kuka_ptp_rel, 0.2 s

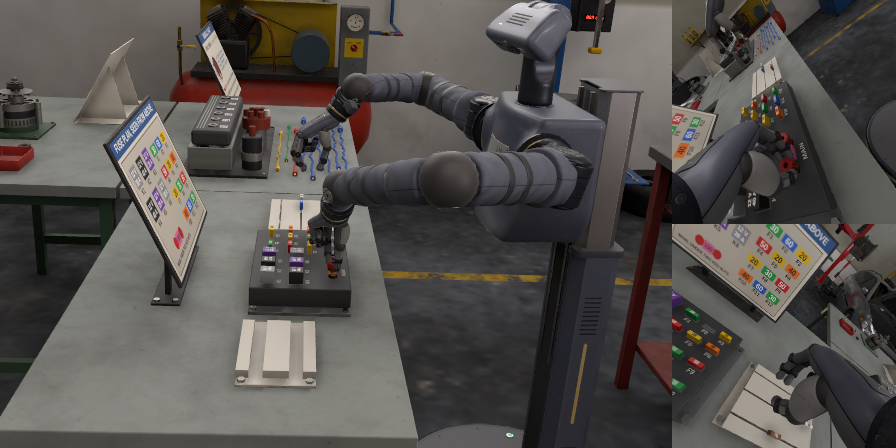R joints 96 78 -86 126 -113 74 -125, 479 -318 984, 0 0 -100, 100 -7 0, 23, tips 14 28 124, 24 66 125, 6 65 125, -10 40 66, -22 39 60. L joints 103 39 -115 109 113 -37 -29, 458 56 886, -1 1 -100, -9 100 1, 15, tips 17 -30 124, 24 -59 125, 6 -62 124, -10 -43 56, -22 -42 51. Torso joints 629. Base. Camera 658 1615 1554, -12 -93 -35, -99 11 5

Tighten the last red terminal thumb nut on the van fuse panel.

R: PTP_REL {A1 -0.09, A2 -0.05, A3 -0.08, A4 0.02, A5 -0.15, A6 -0.07, A7 0.11}
R: GRIP(22.5)
L: PTP_REL {A1 -7.27, A2 -1.04, A3 9.12, A4 -6.03, A5 5.32, A6 -12.18, A7 -17.84}
L: GRIP(0.5)
L: SET_thumb({thumb_x 2.1, thumb_y 14.1, thumb_z 4.5})
L: SET_index({index_x 0.8, index_y -3.2, index_z 1.1})
L: SET_middle({middle_x 0.3, middle_y -4.2, middle_z 1.4})
SET_torso({t1 0.9})
